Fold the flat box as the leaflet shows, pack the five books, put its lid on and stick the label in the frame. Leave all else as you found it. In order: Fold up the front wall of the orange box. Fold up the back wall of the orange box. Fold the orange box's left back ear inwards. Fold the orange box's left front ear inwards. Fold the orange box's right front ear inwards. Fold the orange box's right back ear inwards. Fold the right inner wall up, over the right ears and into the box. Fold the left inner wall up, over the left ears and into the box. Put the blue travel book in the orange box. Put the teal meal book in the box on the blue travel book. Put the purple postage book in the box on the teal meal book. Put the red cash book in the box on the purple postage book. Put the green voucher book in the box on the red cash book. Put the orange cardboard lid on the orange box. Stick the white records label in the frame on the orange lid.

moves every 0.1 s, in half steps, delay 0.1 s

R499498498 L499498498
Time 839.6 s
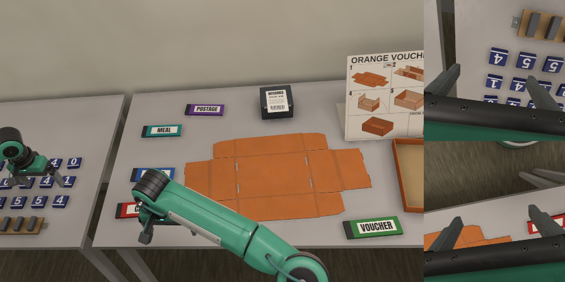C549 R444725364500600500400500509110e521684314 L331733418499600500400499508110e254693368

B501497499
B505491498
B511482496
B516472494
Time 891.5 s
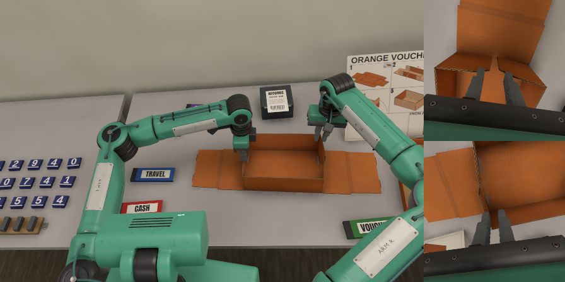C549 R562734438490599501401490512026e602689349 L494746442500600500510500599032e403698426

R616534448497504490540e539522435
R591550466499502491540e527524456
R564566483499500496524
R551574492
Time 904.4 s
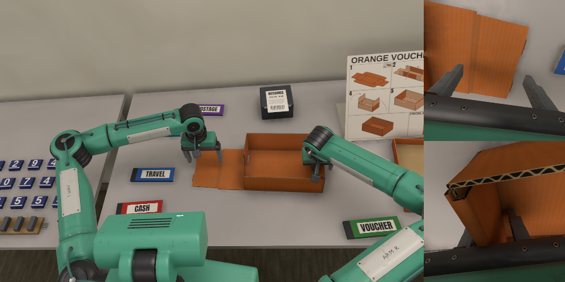C549 R559763435516596524402512516044e604695348 L460757446505600500401505512100e368700423

L504544499
L503524500
L501508502
hold
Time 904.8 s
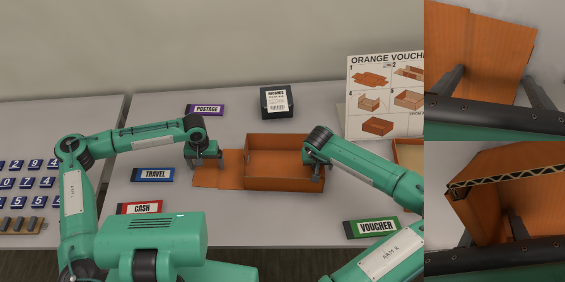C549 R559763435516596524402512516044e604695348 L460765446504600500401504512100e369704423

hold
L510506500
L520502500
L520492500
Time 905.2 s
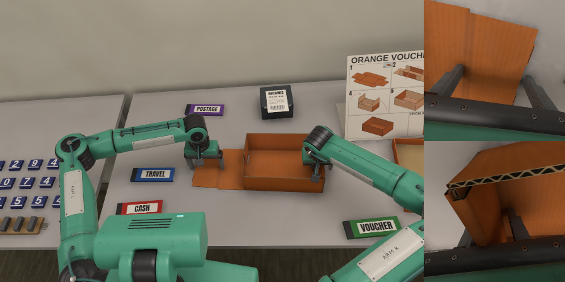C549 R559763435516596524402513516044e604695348 L461766446503600500401503512101e369704424

L510482500
L497482500
L488492501499500498500
L488508501
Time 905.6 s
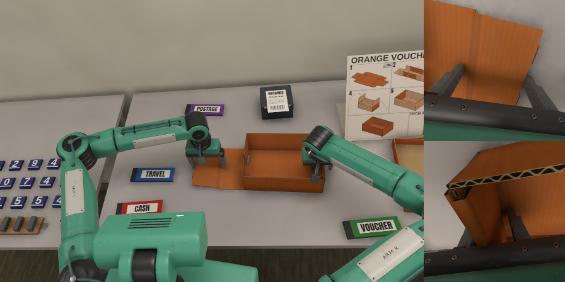C549 R559763435516596524402512516044e604695348 L462763446504600500401504512100e370703424

L498518501
L512514499
L519502499
L516494498
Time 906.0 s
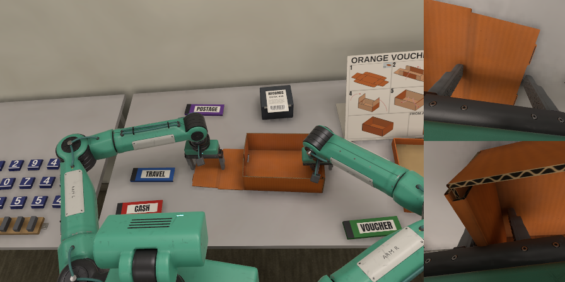C549 R559763435516596524402512516044e604695348 L462765446504600499401504512100e370704424

L510480500500500497500
L512458499500500493500e498480497
L516440498498500487488
L519422499498500480500
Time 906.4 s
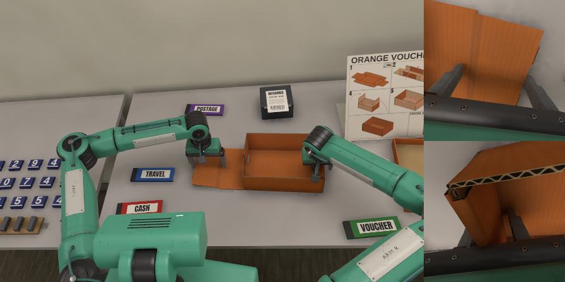C549 R559763435516596524402512516044e604695348 L463760446505600499401506511101e370701423

L522408499497500472471
L529404499497500465500
L535404497497500462483e476488490
L544412495498500470500
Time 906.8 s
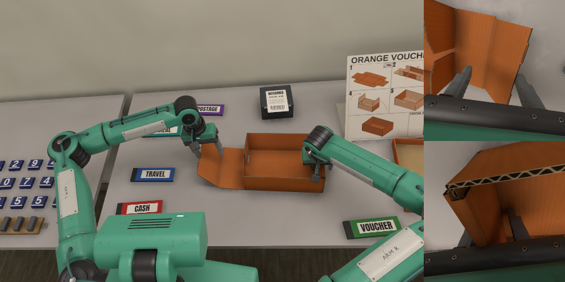C549 R559763435516596524402512516044e604695348 L467743445522598497403522511072e366699422

L555426494499500481495
L565450495498500494500
L572470494501500504500
L580492491502500516500e598464513
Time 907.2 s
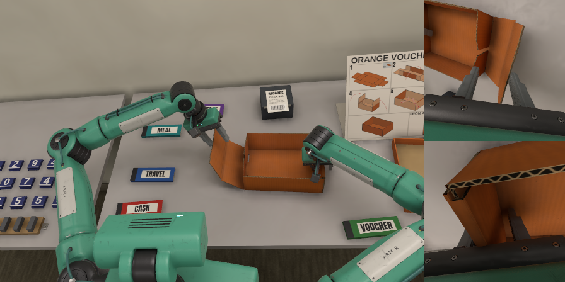C549 R559763435516596524402513516044e604695348 L477728444536593496407536511050e370695422

L589506490502500523500
L591514489502500523500
L587516491502500520500
L576520492503500515500
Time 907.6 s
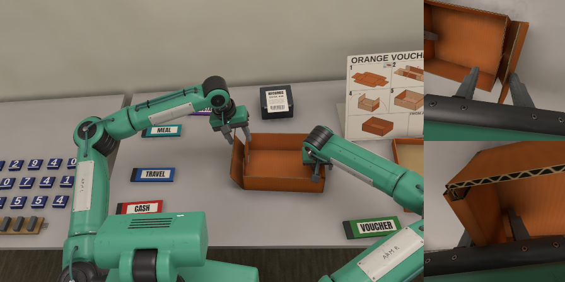C549 R559763435516596524402512516044e604695348 L495728442522598497403522511050e394688424

L563524494503500510500
L546532496e555504494
L539538496e538512497
L529544496
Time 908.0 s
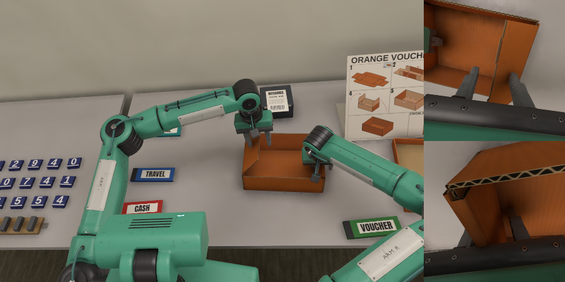C549 R559763435516596524402513516044e604695348 L509732440513599498402513511050e412688423

L520548498
L509534499
hold
hold
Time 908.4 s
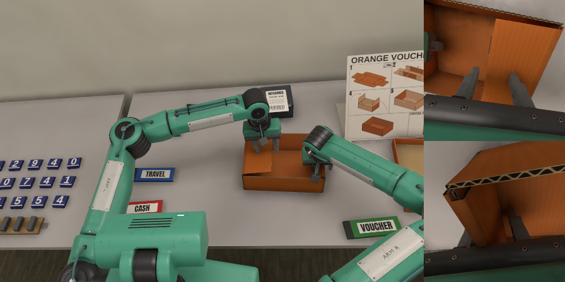C549 R559763435516596524402513516044e604695348 L514741440513599499402513512050e416692423

hold
L488506501499500498480
L477508502500500500464
L474508504501500504500
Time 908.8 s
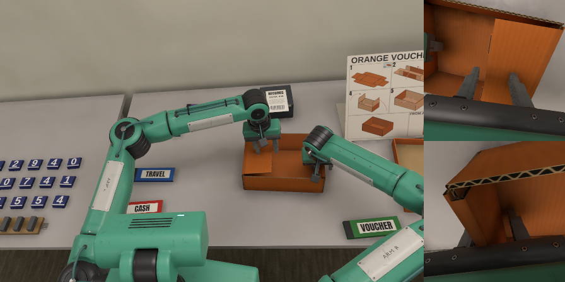C549 R559763435516596524402513516044e604695349 L513741440513599499402513512038e415692423

L478506504500500510500
L487506502501500512500
L494504502502500513500
L498504501503500528500
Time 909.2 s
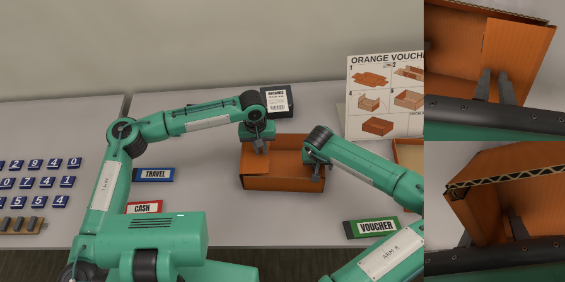C549 R559763435516596524402513516044e604695348 L509742440508600499401508512014e414691423

L498504501504500539524
L491502501503500528500
L478498504500500510540e500490497
L469496505500500500523e474490504
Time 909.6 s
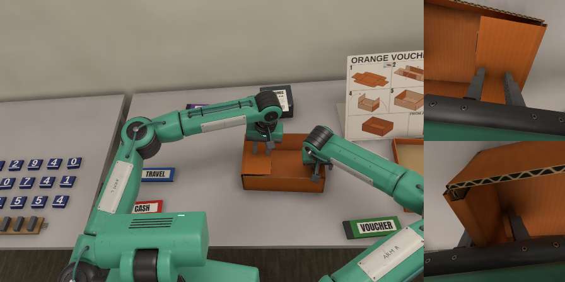C549 R559763435516596524402512516044e604695349 L509743440487599502402487512038e424689420

L471496504499500496529
L471500504500500493500
L471504504499500488500
L478522504496500471500
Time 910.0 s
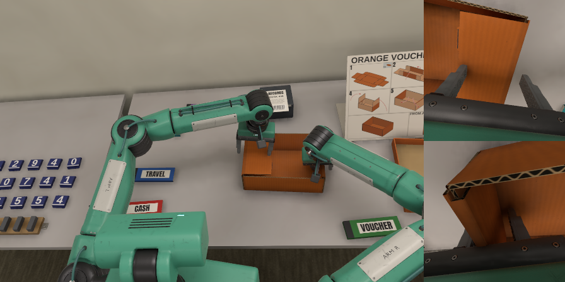C549 R559763435516596524402513516044e604695348 L501742441491600501401490512088e414688423

L488540501493500453479
L494546502494500455500
L498544501498500470460e443544509
L496546501499498496475
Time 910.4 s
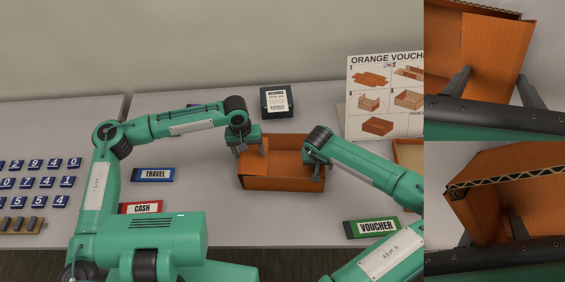C549 R559763435516596524402513516044e604695348 L500748441517598498402517512068e399697426

L494544499500500517484
L493538500503500532500
L491540501503500535500
L493538500503500528500
